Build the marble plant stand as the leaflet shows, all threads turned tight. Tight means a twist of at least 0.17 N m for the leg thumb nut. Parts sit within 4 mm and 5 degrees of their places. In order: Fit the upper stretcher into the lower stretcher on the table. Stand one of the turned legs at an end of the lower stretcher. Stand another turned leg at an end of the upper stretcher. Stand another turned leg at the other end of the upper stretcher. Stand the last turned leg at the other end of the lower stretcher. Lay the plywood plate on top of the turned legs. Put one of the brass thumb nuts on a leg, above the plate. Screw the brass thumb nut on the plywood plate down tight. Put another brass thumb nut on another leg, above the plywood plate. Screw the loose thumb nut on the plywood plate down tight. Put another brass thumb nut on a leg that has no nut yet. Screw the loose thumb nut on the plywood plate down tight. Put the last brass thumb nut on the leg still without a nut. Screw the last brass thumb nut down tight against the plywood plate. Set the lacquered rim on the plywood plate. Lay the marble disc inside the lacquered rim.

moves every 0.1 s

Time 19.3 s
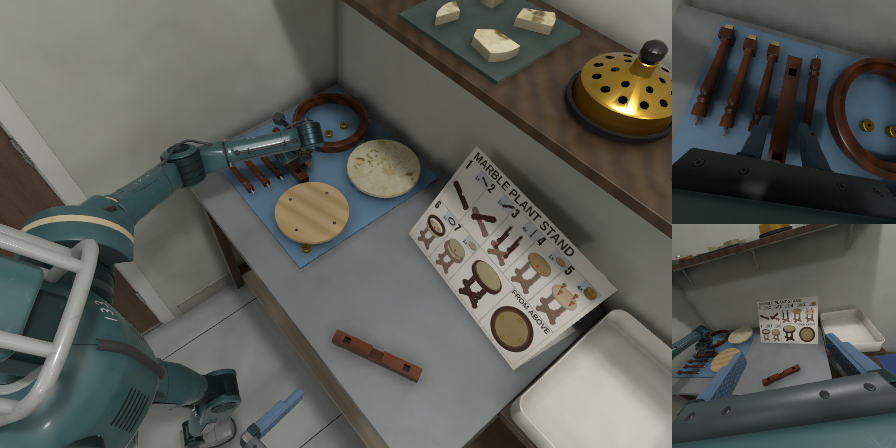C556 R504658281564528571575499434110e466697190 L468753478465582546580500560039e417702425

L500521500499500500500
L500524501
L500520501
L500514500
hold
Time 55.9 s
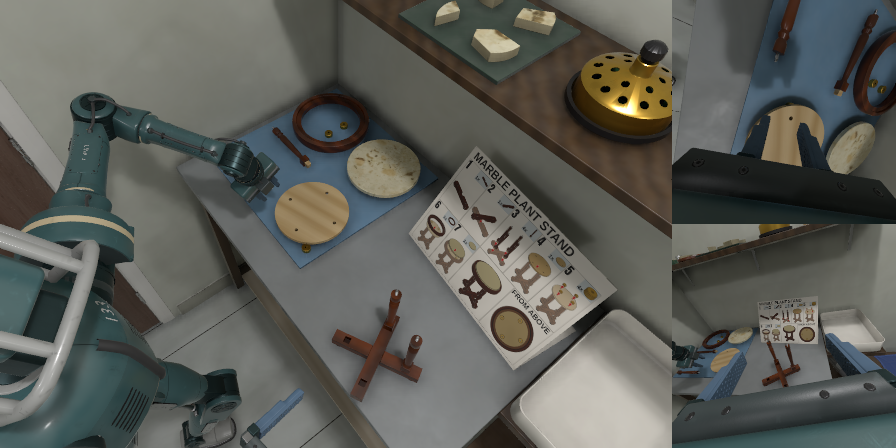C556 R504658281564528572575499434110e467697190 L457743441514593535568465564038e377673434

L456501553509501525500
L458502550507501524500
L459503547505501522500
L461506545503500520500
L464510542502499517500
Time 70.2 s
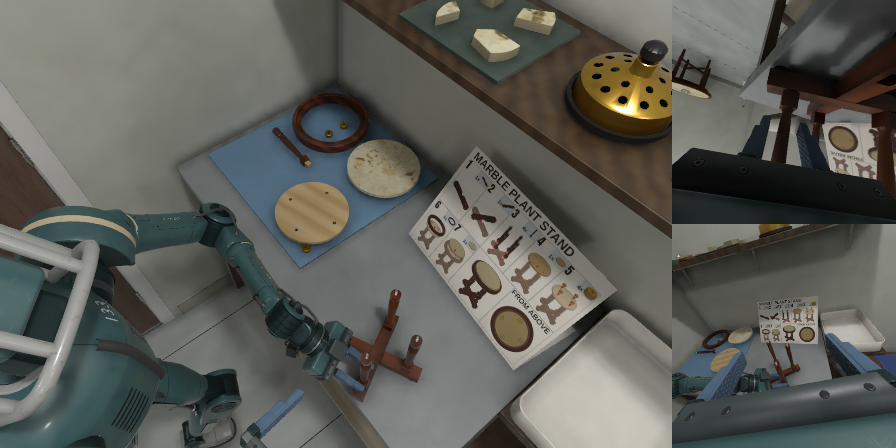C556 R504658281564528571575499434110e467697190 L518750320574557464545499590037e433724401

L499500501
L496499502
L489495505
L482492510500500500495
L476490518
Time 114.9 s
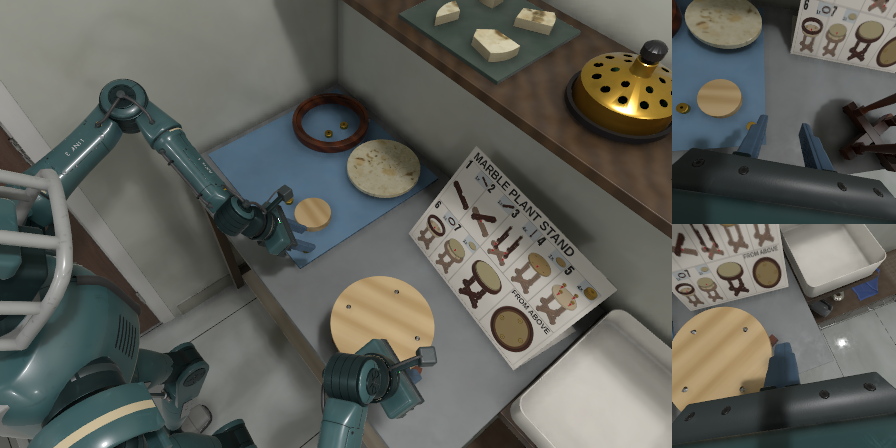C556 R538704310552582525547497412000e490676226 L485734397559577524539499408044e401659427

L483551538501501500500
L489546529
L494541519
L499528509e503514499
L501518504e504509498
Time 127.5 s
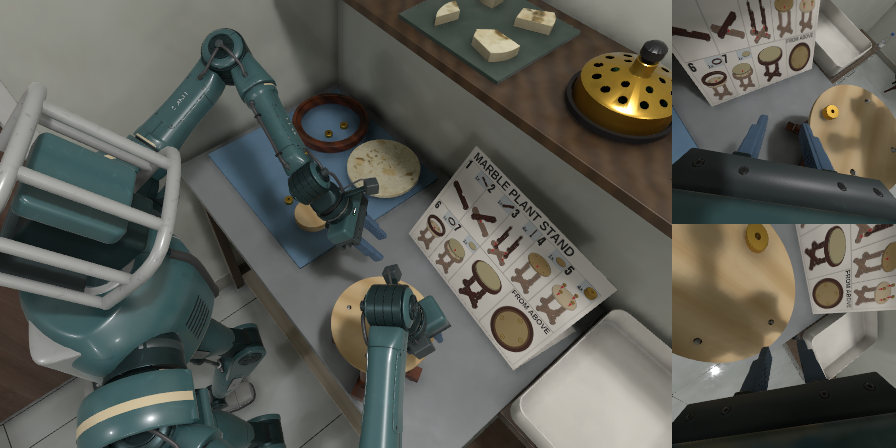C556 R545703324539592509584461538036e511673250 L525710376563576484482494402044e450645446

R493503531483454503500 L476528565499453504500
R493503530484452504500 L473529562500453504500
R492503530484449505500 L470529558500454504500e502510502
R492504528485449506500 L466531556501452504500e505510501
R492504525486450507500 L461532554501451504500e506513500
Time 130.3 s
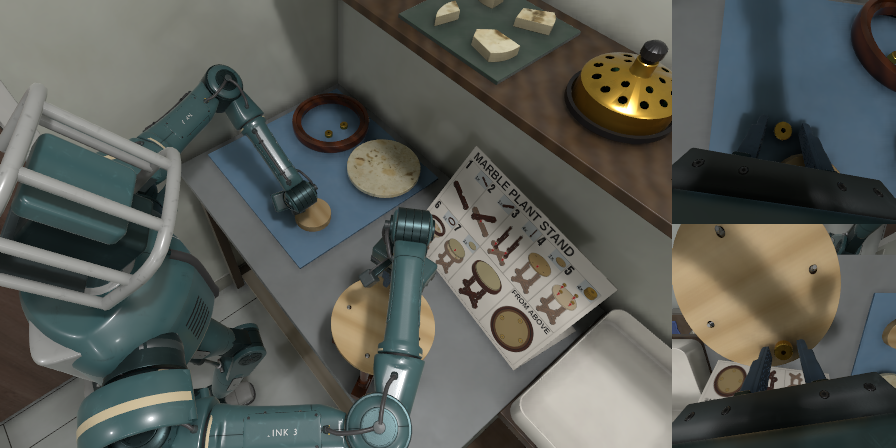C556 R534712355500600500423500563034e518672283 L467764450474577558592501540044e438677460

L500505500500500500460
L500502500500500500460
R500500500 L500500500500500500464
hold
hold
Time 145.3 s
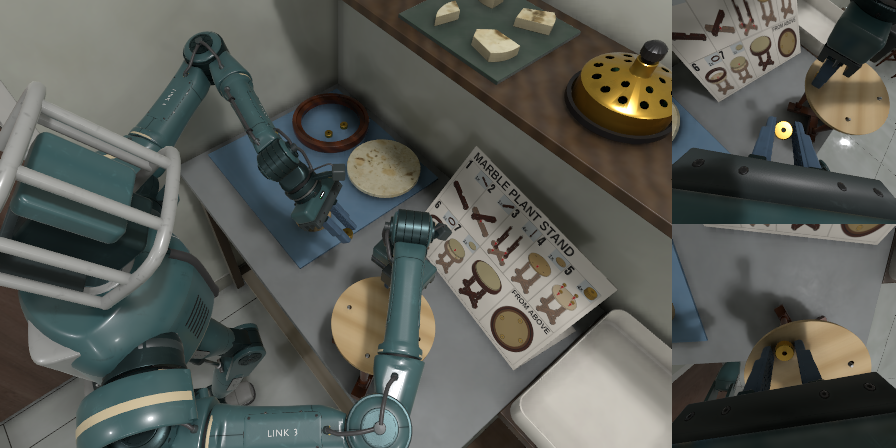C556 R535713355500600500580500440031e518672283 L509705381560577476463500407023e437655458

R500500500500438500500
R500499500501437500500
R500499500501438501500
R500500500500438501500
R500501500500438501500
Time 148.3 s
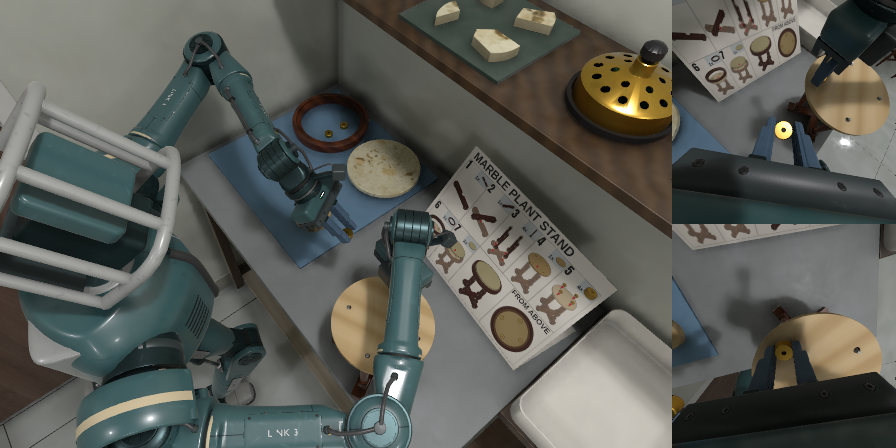C556 R534713355500600500546500411023e518673283 L509705381560577476463500407023e437655458

R500500499500563499500
R500500499500562499500e500496499
R500500500499562499500
R500500500499561500500
R500500500500562500500
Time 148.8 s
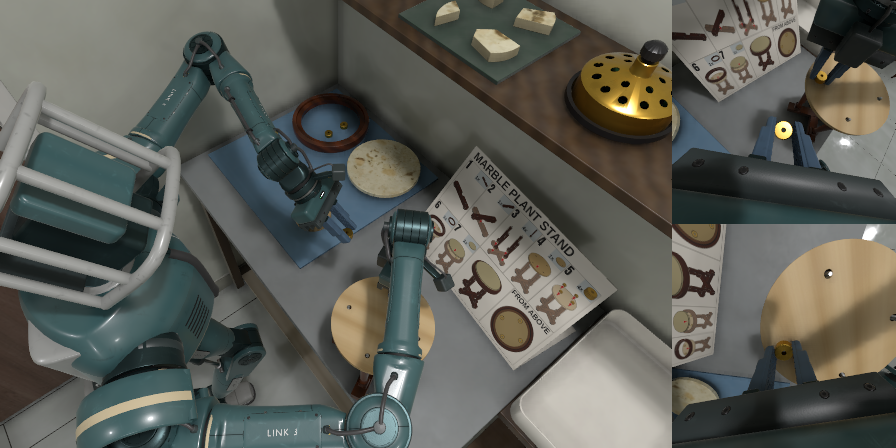C556 R535713355500600500441500419023e518672283 L509705381560577476463500407023e437655458

R500500500500563500500
R500500500500559500500
R500500500499538500500
hold
R500500500500503500500
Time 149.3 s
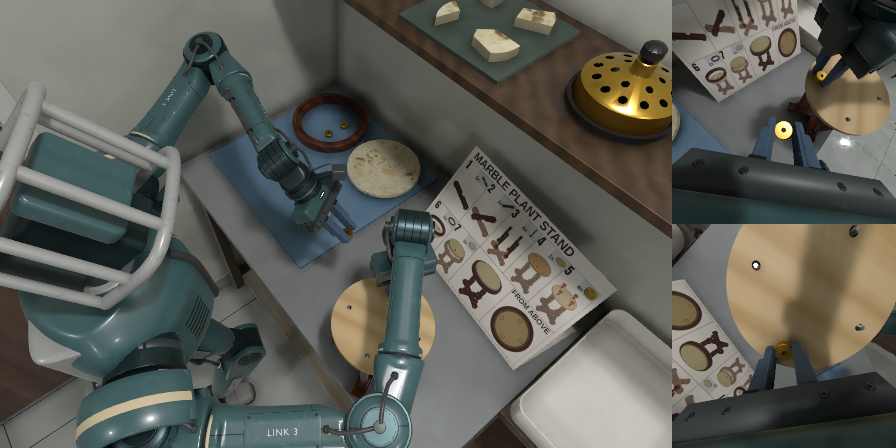C556 R535713355500600500403500474023e518672283 L509705381560577476463500407023e437655458

hold
hold
R500500500500475500510
R500500500500450500508
R499500500500438501500
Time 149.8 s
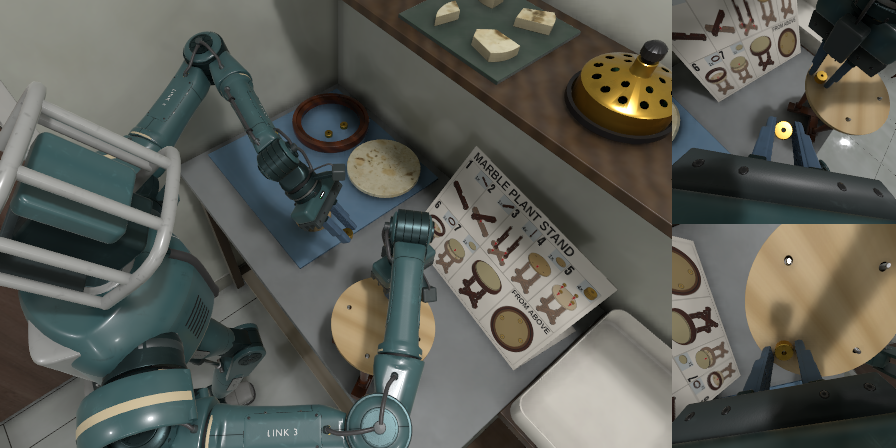C556 R535713355500600500424500435031e518672283 L509705381560577476463500407023e437655458

R499499500500438501500
R500499500500437501500
R501500500501437501500
R500500500501438501500
R500500500501438500500
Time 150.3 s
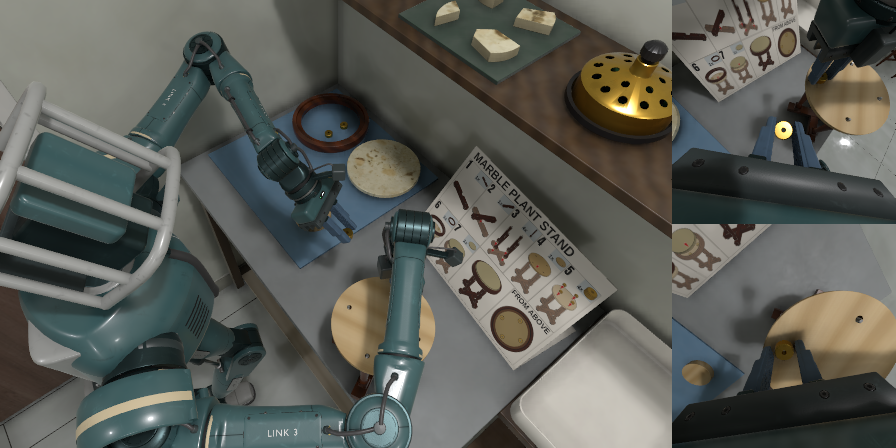C556 R534713355500600500526500404031e518672283 L509705381560577476463500407023e437655458

R500500500500439500500
R500500500500438501500
R500500500500438501500
R500500500500438501500
R500500500500438500500
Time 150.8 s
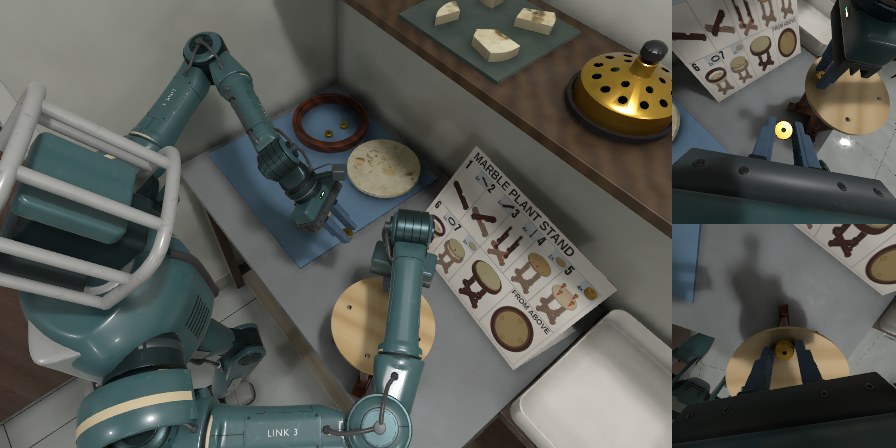C556 R535713355500600500598500481031e518672283 L509705381560577476463500407023e437655458

R500500500501438501500
R500500500501438501500
R500500500500438501500
R500500500500438500500
R500499500500438501500
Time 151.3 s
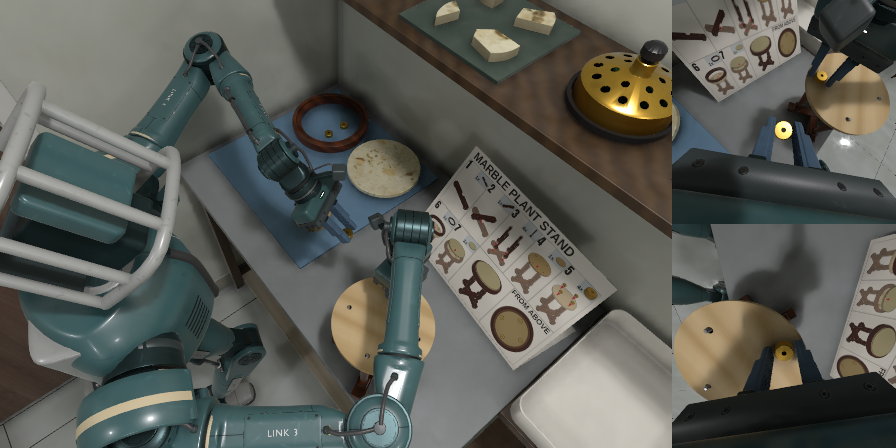C556 R535713355500600500560500580031e518672283 L509705381560577476463500407023e437655458

R500499500500438501500
R500500500500437501500
R500500500500438501500
R500500500500438501500
R500500500501438501500
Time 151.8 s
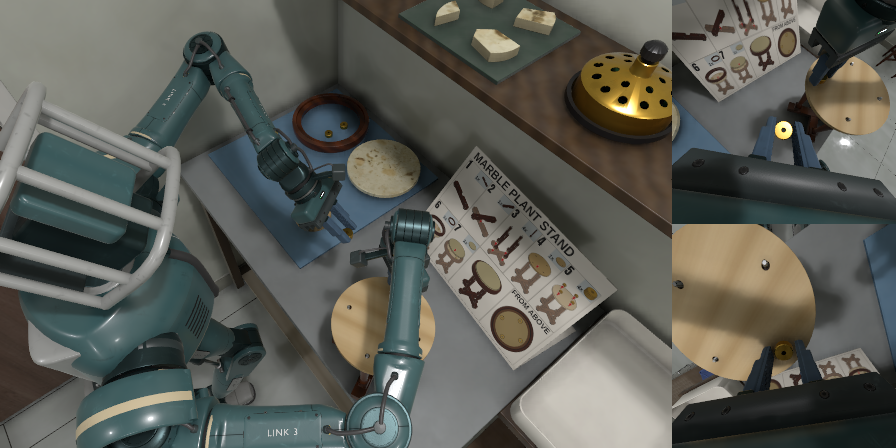C556 R535713355500600500453500589031e518672283 L509705381560577476463500407023e437655458

R500500500501446500488
R500500500500488500500
R500500500499533500500
R500500500499557500500
R500500500500562499500
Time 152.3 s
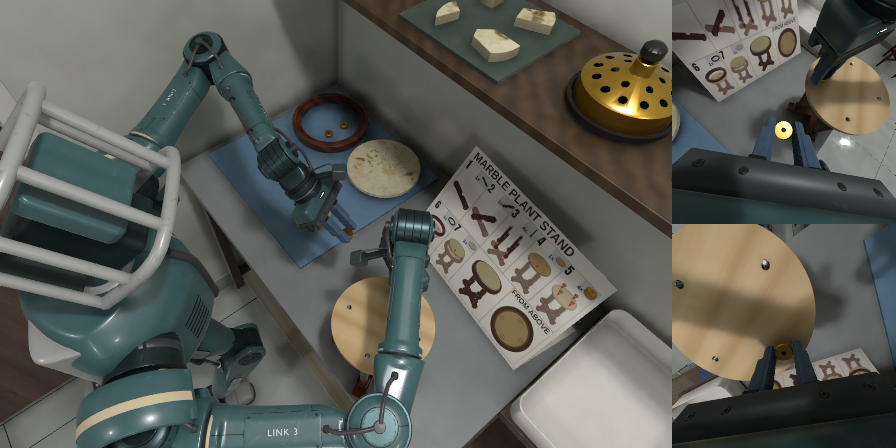C556 R535713355499600500475500597023e518672283 L509705381560577476463500407023e437655458

R500500500500562499500
R500500500500563499500
R500500500500562499500
R500500500500562499500
R500500500500562499500
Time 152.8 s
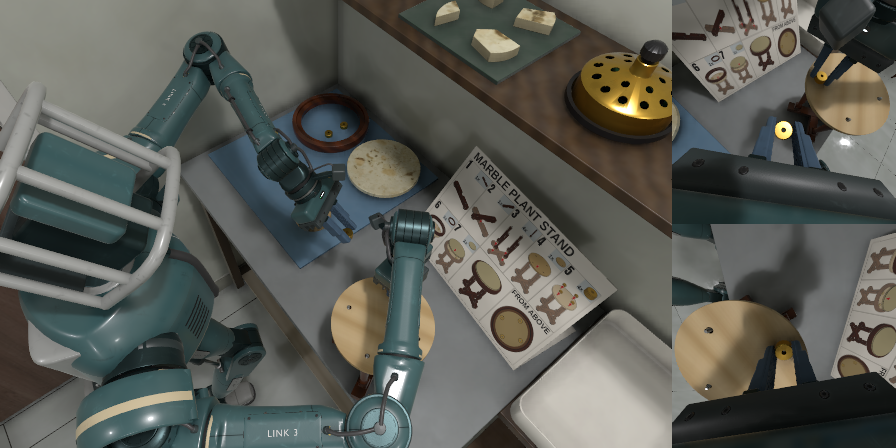C556 R534713355500600500577500564023e518672283 L509705381560577476463500407023e437655458

R500500500500558499500
R500500500500537499500
hold
R500500500500503500500
hold
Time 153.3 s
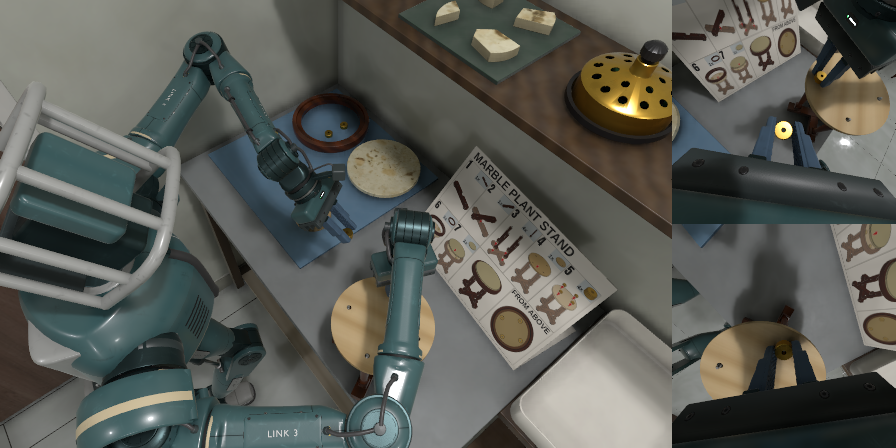C556 R534713355500600500597500525023e518673283 L509705381560577476463500407023e437655458

hold
R500500500500511499500
R500500500499523499500
R500500500499528500500
R500500500500529500500
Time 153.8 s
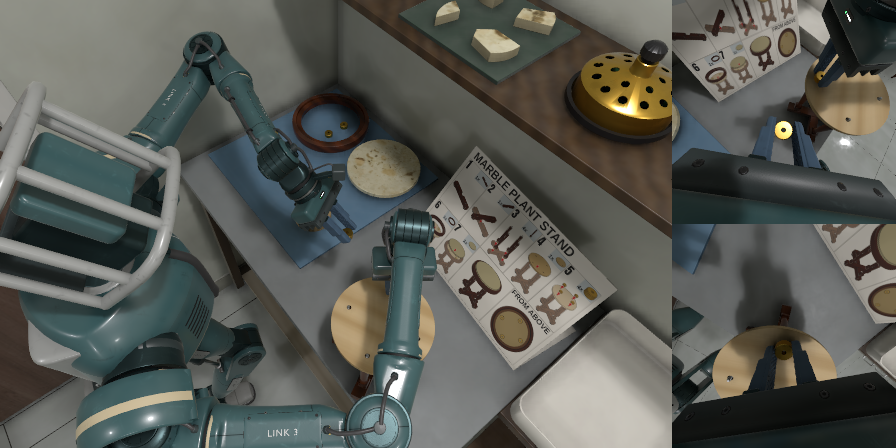C556 R534713355500600500600500494023e518672283 L509705381560577476463500407023e437655458

R500500500500529499500
R500500500500528499500
R500500500500528499500
R500500500500529500500
R500500500500529500500
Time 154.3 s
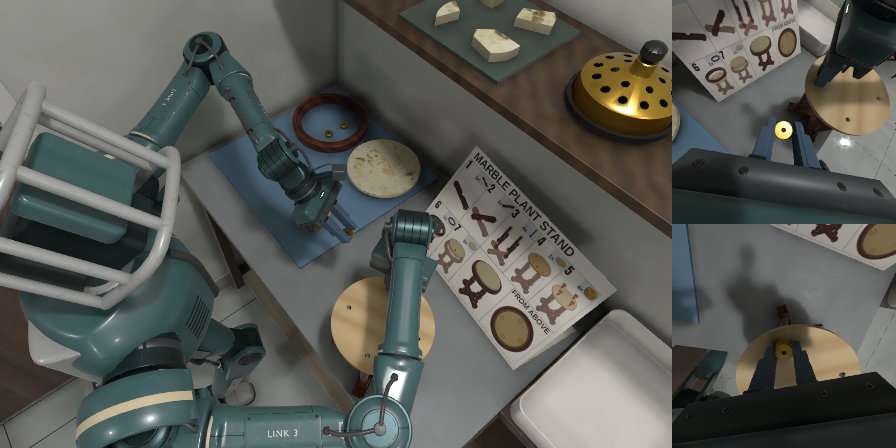C556 R534713355500600500583500445023e518673283 L509705381560577476463500407023e437655458

R500500500499529499500
R500500500499529499500
R500500500500529500500
R500500499500529500500
R500500500500529500500
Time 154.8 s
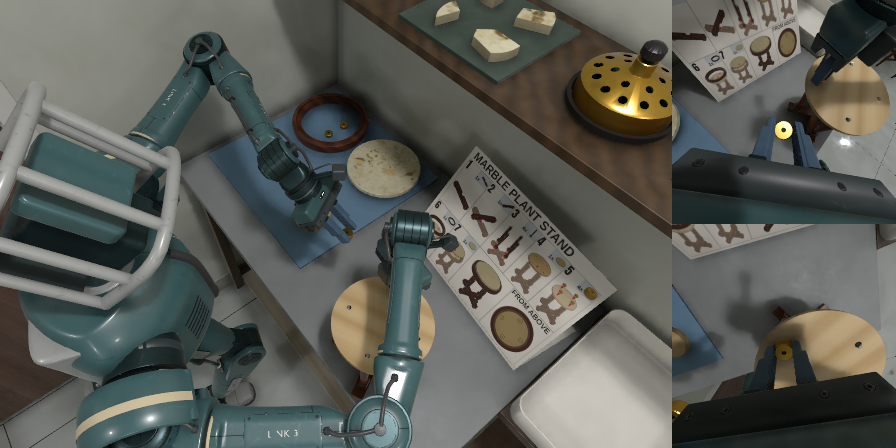C556 R534713355500600501545501411023e518673283 L509705381560577476463500407023e437655458

R500500500499528500500
R500500500499529500500
R500500500499529499500
R500500499499529499500
R500500499499528500500
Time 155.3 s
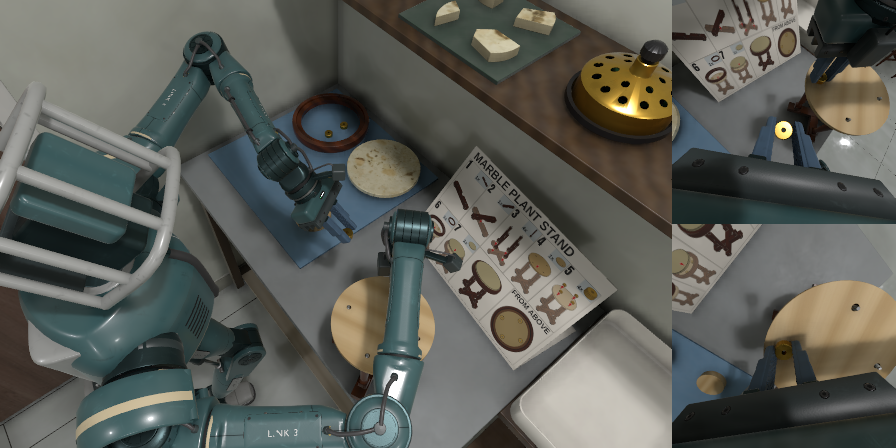C556 R534713355500600500495500400023e518673283 L509705381560577476463500407023e437655458

R500500500500529500500
R500500500500529500500e500496500
R500500500499529500500
R500500500499528500500
R500500500500529500500
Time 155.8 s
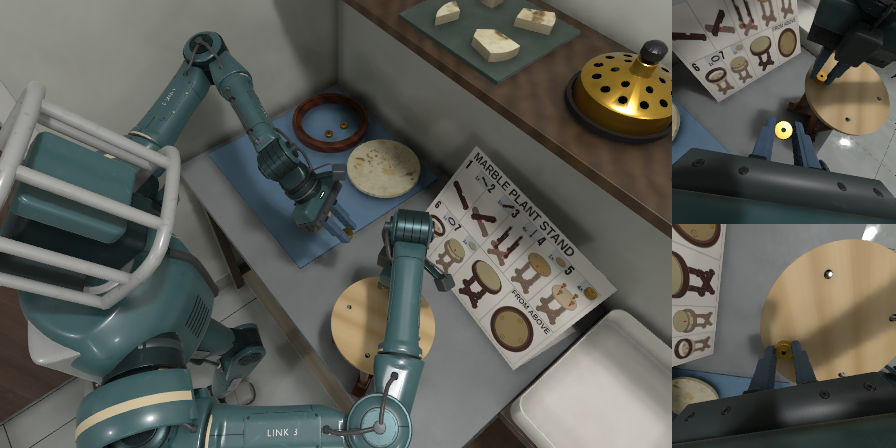C556 R535713355500600500446500416023e518672283 L509705381560577476463500407023e437655458

R500500500500529500500
R500500500500529500500
R499500500499528499500
R499500500499529499500
R500500500500529500500
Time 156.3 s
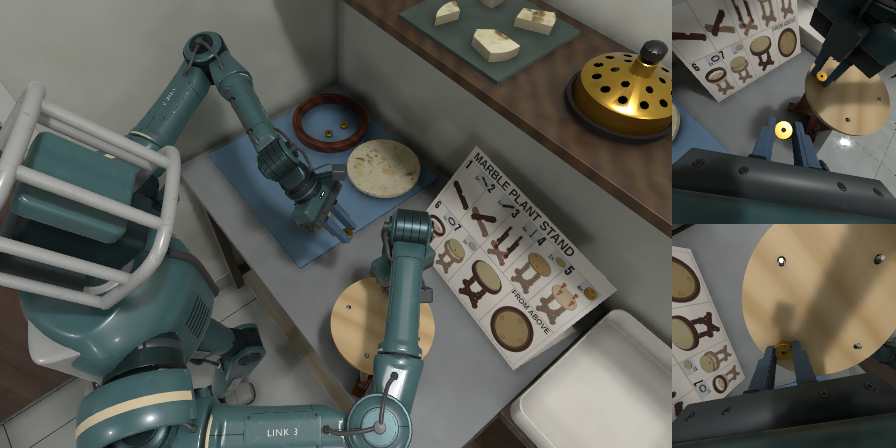C556 R534713355500600500411500454023e518672283 L509705381560577476463500407023e437655458

R500500500500527500500
R500500500500518500500
hold
hold
R500500500500499500500
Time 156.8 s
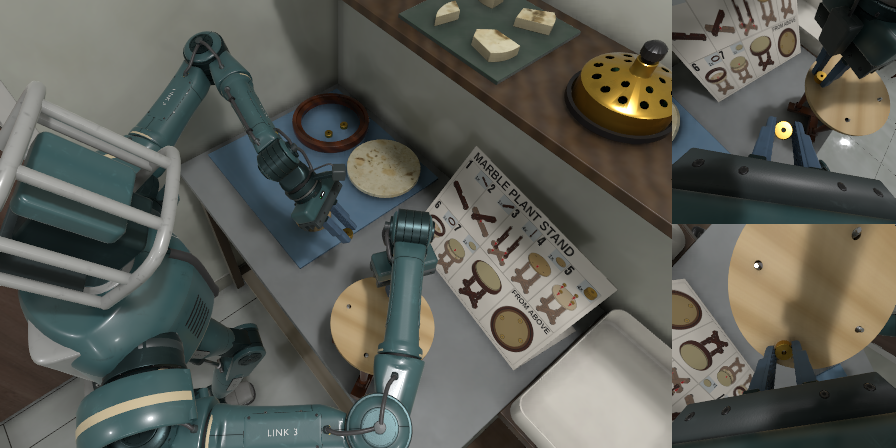C556 R535713355500600500404500473023e518672283 L509705381560577476463500407023e437655458

hold
R500500500500500500500
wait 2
R500500500500483500510
R500500500500466500508
R500500500500458500500
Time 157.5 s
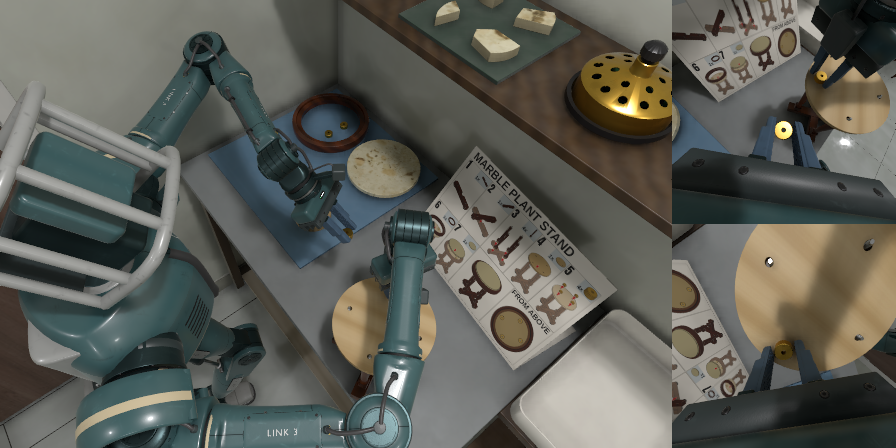C556 R535713355500600500413500451031e518672283 L509705381560577476463500407023e437655458

R500500500500461501488
R500500500500475501500
R500500500500490500500
hold
hold
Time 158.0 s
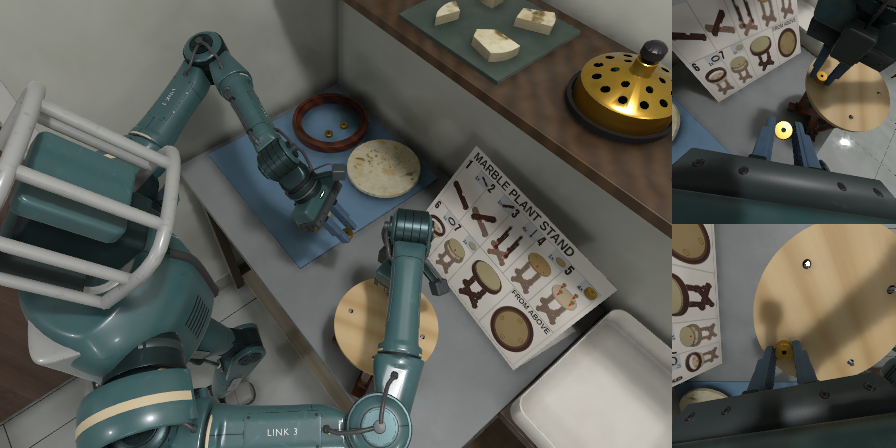C556 R535713355500600500437500422024e518672283 L509705381560577476463500407023e437655458

hold
R500501500500508500490
R500502500500515500500
R500501500500512500500
R500501500500505500500
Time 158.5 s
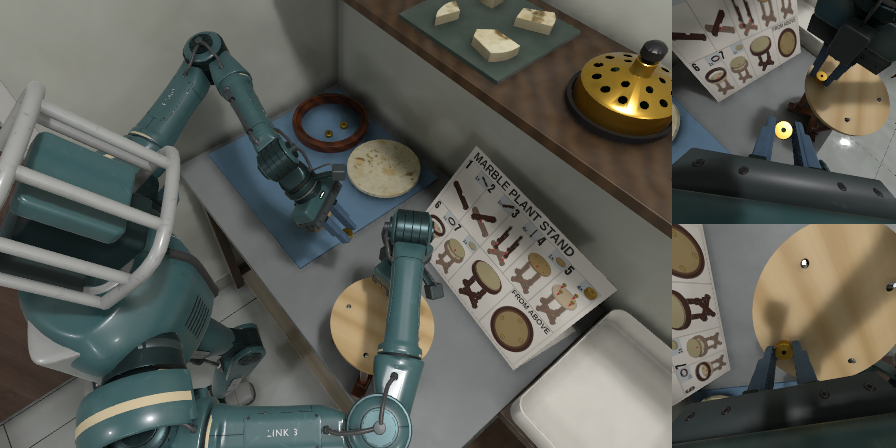C556 R535713355500600500427500432024e518672283 L509705381560577476463500407023e437655458

hold
hold
hold
R500501500500501500514
hold
R500500500
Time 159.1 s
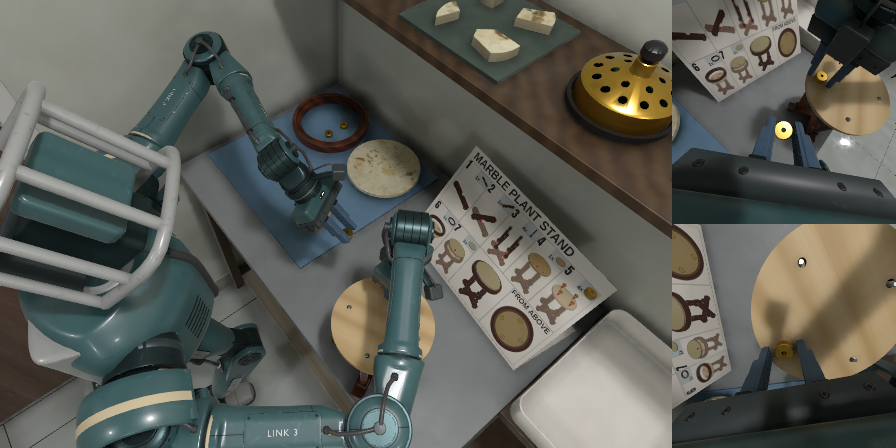C556 R535713355500600500426500433038e518672283 L509705381560577476463500407023e437655458

hold
R500494500
R500485500500499499500
R501477500500493497500
R502475499501484493500
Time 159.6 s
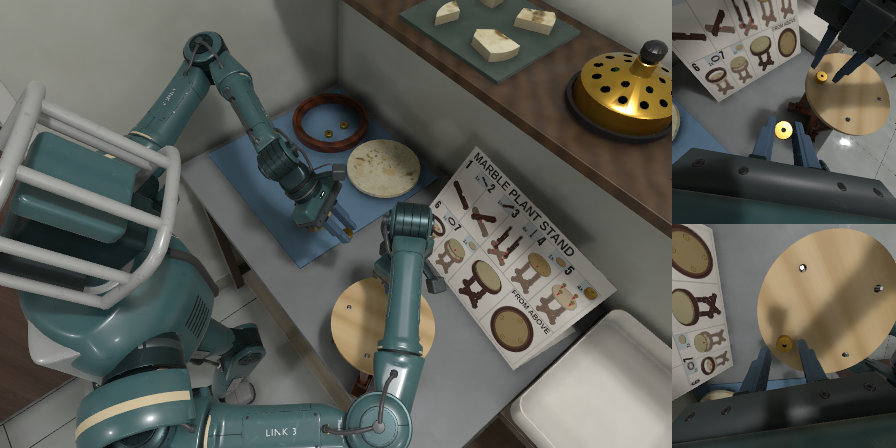C556 R535707355503600500431502428038e518669283 L509705381560577476463500407023e437655458

R504480496500471488500
R505487493499459484500
R505492492496452482500
R504495491492450482500
R503496491489449482500
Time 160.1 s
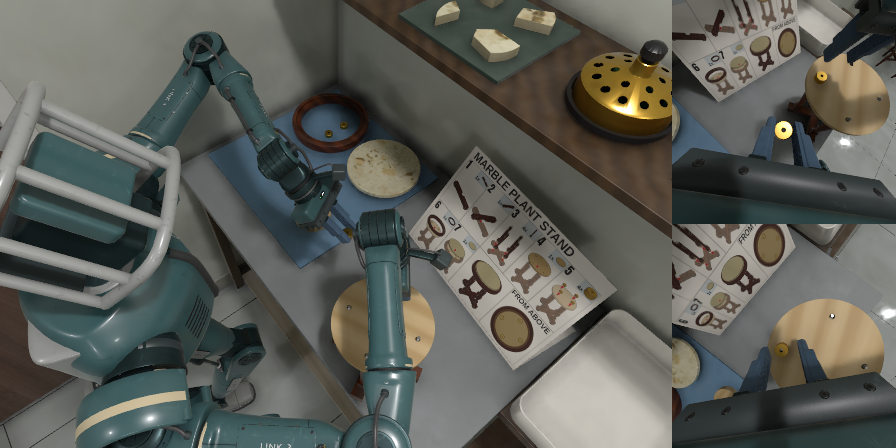C556 R537701351531595507504506400038e518665275 L509705381560577476463500407023e437655458

R503496490486450484500
R502497488483452486500
R502498487481452488500
R501498485479451489500
R501498484477451491500
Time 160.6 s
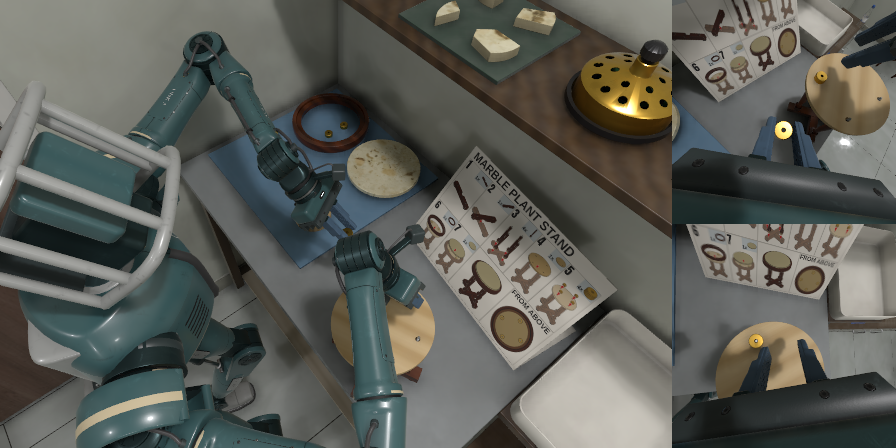C556 R538699344545588511576468443038e516662265 L509705381560577476463500407023e437655458

R500498483475450492500
R500499482474450493500e492490480
R499500480474450495500e492493480 L503499495
R499500478474450497500e491495478 L507498486
R498501476474450500500 L515498471500500499500
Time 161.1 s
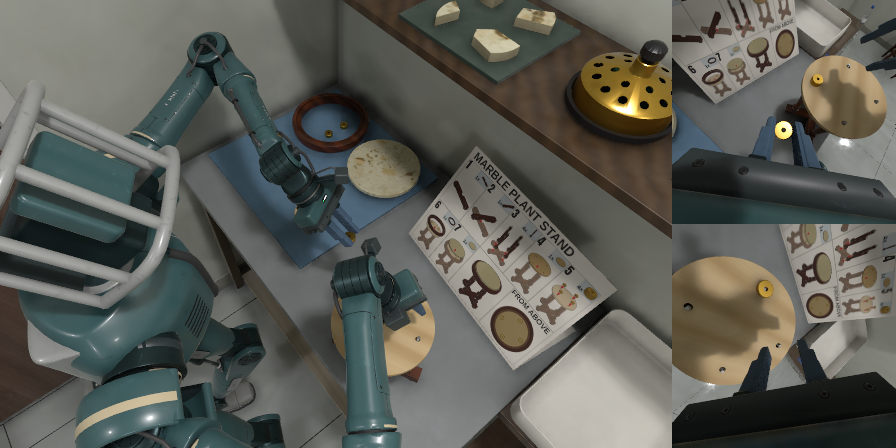C556 R537699334544589512580455540038e512659254 L511705377560577476463500407023e440654456

R498501474475450502500 L524497456500499498500
R498501471477450504500 L530495445499499498500
R498501467478448506500 L532495440499500498500
R497501463479447509500 L532497439499500498500
R496501460481447511500 L531501441e538498444
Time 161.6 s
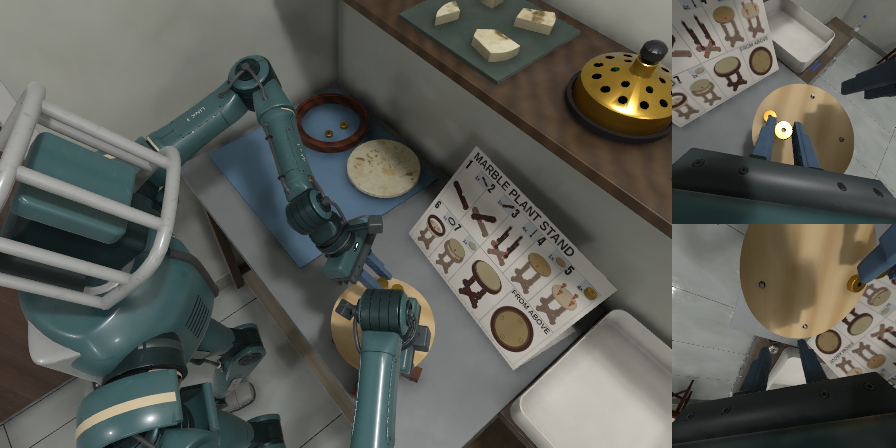C556 R536700317526596508512489599038e506660242 L527703349562575476464500407023e464651434

R495501457484449514500 L528508447500500500500
R495500455488452515500 L523516459501501502500
R496500461491459514500 L516520475500501503500
R497500471494470511500 L510517489500501502500
R498500484497483507500 L505510498
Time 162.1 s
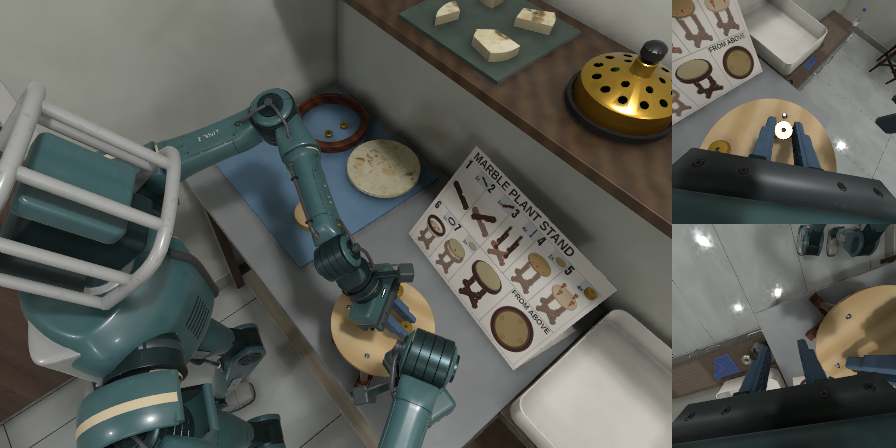C556 R534700298501600501446500584038e500663233 L537711333560577476463500407023e476655415

R499500493498492503500
R500500498499498500500
hold
hold
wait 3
L503500498
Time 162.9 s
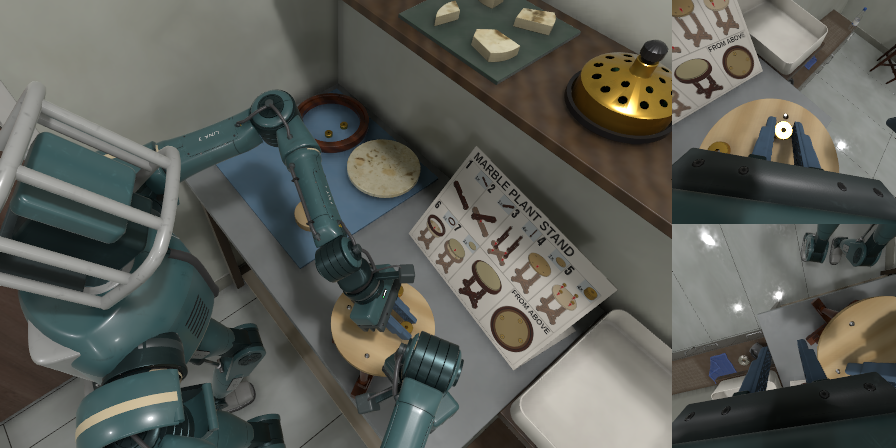C556 R534700297500600500443500582038e500663233 L537711333560577476463500407023e476656415

L507501496
L512502494
L515503493
L512503494
L506503497
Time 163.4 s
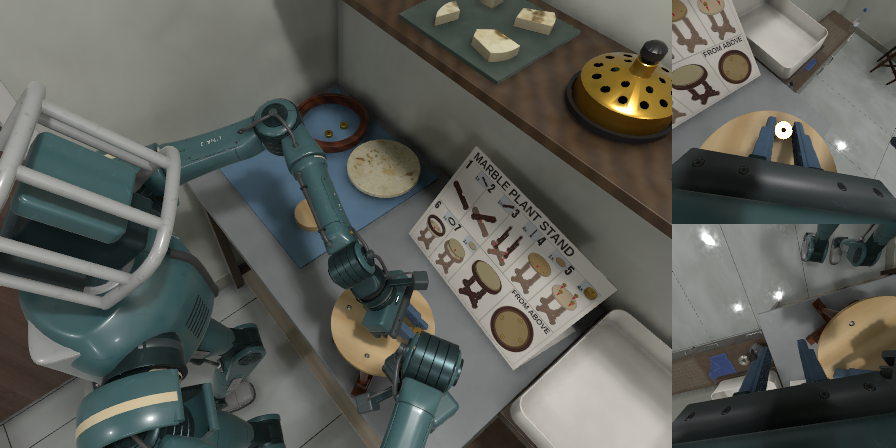C556 R534700297500600500443500582038e500663233 L542712330559577476463500407023e478658411

hold
hold
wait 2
L501500499
L501501499
L500503499
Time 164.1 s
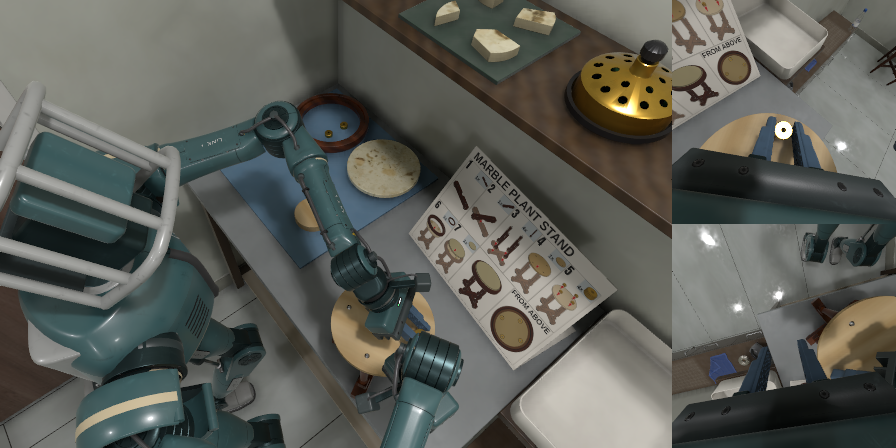C556 R534700297500600500443500582038e500663233 L543713330560577476463500407023e478658410

L500505500
L500506500
L500500500
hold
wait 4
L500500500500501500500
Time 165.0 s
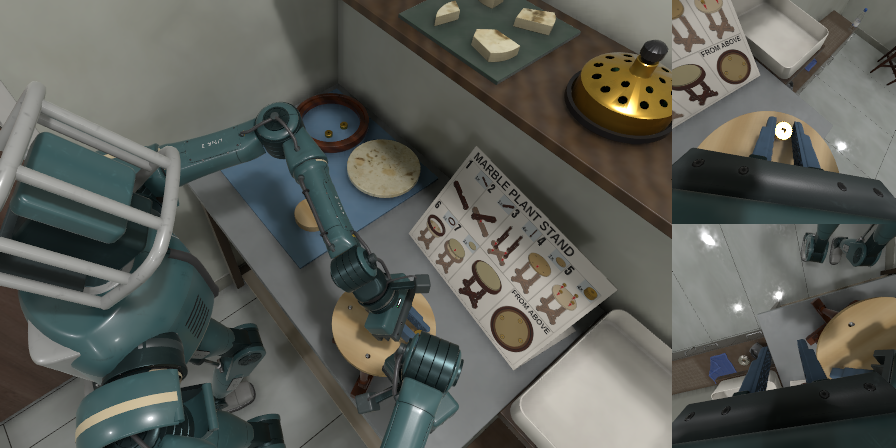C556 R534700297500600500443500582038e500663233 L543714330560577476463500407022e478659410

L500500500500506500500
L500500500500511500500
L500499500500514500500
L500499500500513500500
L500498500500509500500
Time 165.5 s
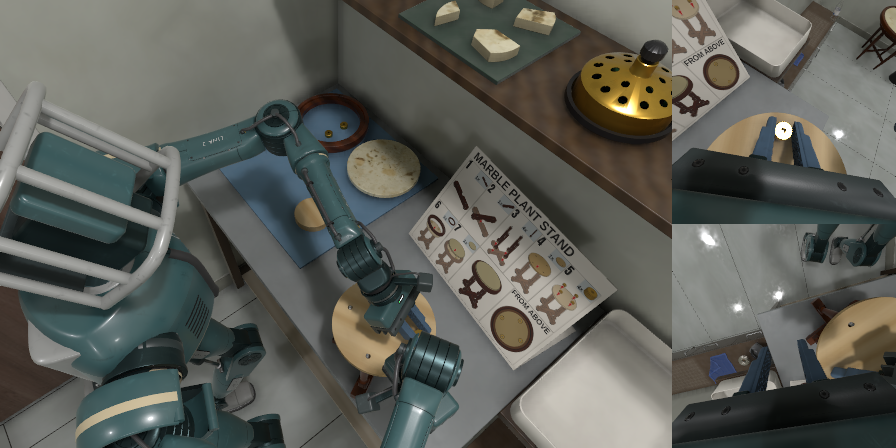C556 R534700297500600500443500582038e500663233 L543714330554577466447500415022e477661414

L500497500
hold
hold
hold
hold
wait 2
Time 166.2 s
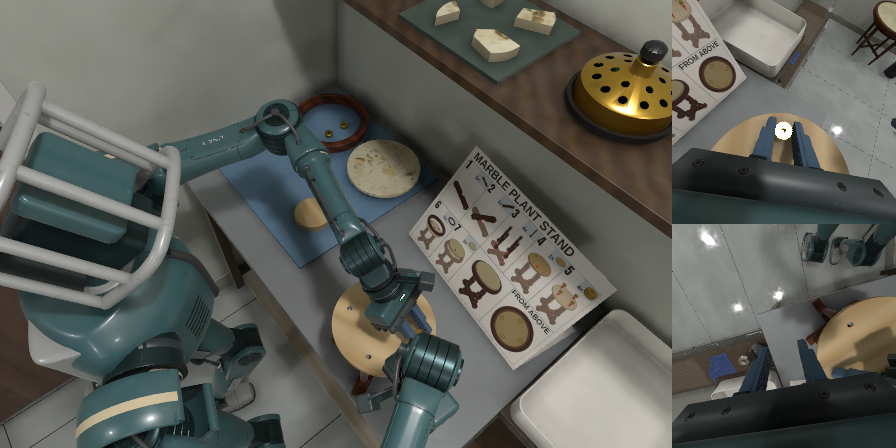C556 R534700297500600500443500582038e500663233 L543713330553577464444499417022e477661415

L500499500500500499516
L500500500
hold
L498499501
R501501502 L496494503500499500506
